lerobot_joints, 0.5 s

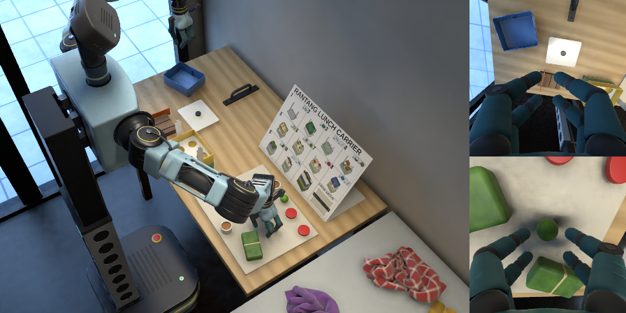R joints 76 66 -122 100 -114 51 -53, 382 -379 841, 2 -12 -99, 17 -98 12, 44, tips 19 -30 131, 19 30 131, -19 30 131, -19 -30 131. L joints 102 65 -96 105 -84 93 -41, 464 303 1146, 0 0 -100, 17 -99 0, 15, tips 19 15 131, 19 -15 131, -19 -15 131, -19 15 131. Torso joints 831. Base. Camera -182 -1055 2312, 34 53 -78, 84 -54 0
{"right_j1.pos": 76.3, "right_j2.pos": 66.4, "right_j3.pos": -122.5, "right_j4.pos": 99.7, "right_j5.pos": -114.2, "right_j6.pos": 51.1, "right_j7.pos": -53.2, "right_grip.pos": 39, "right_thumb_x.pos": 18.6, "right_thumb_y.pos": -30.0, "right_thumb_z.pos": 131.0, "right_index_x.pos": 18.6, "right_index_y.pos": 30.0, "right_index_z.pos": 131.2, "right_middle_x.pos": -18.6, "right_middle_y.pos": 29.9, "right_middle_z.pos": 131.3, "right_ring_x.pos": -18.6, "right_ring_y.pos": -29.7, "right_ring_z.pos": 131.2, "left_j1.pos": 102.0, "left_j2.pos": 65.4, "left_j3.pos": -95.9, "left_j4.pos": 104.6, "left_j5.pos": -84.1, "left_j6.pos": 93.3, "left_j7.pos": -41.3, "left_grip.pos": 13, "left_thumb_x.pos": 18.6, "left_thumb_y.pos": 15.3, "left_thumb_z.pos": 130.8, "left_index_x.pos": 18.6, "left_index_y.pos": -15.5, "left_index_z.pos": 131.2, "left_middle_x.pos": -18.6, "left_middle_y.pos": -15.2, "left_middle_z.pos": 131.5, "left_ring_x.pos": -18.6, "left_ring_y.pos": 15.0, "left_ring_z.pos": 130.9, "t1.pos": 831.1, "forward.pos": 0.0, "left.pos": 0.0, "turn_left.pos": 0.0}

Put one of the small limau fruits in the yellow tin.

{"right_j1.pos": 74.9, "right_j2.pos": 65.1, "right_j3.pos": -122.5, "right_j4.pos": 98.1, "right_j5.pos": -114.7, "right_j6.pos": 49.7, "right_j7.pos": -52.6, "right_grip.pos": 34, "right_thumb_x.pos": 18.6, "right_thumb_y.pos": -25.0, "right_thumb_z.pos": 131.0, "right_index_x.pos": 18.6, "right_index_y.pos": 25.0, "right_index_z.pos": 131.2, "right_middle_x.pos": -18.6, "right_middle_y.pos": 24.9, "right_middle_z.pos": 131.3, "right_ring_x.pos": -18.6, "right_ring_y.pos": -24.7, "right_ring_z.pos": 131.2, "left_j1.pos": 102.0, "left_j2.pos": 65.4, "left_j3.pos": -95.9, "left_j4.pos": 104.6, "left_j5.pos": -84.0, "left_j6.pos": 93.3, "left_j7.pos": -41.3, "left_grip.pos": 13, "left_thumb_x.pos": 18.5, "left_thumb_y.pos": 15.9, "left_thumb_z.pos": 130.9, "left_index_x.pos": 18.6, "left_index_y.pos": -15.4, "left_index_z.pos": 131.3, "left_middle_x.pos": -18.6, "left_middle_y.pos": -15.1, "left_middle_z.pos": 131.5, "left_ring_x.pos": -18.6, "left_ring_y.pos": 15.1, "left_ring_z.pos": 130.9, "t1.pos": 831.1, "forward.pos": 0.0, "left.pos": 0.0, "turn_left.pos": 0.0}
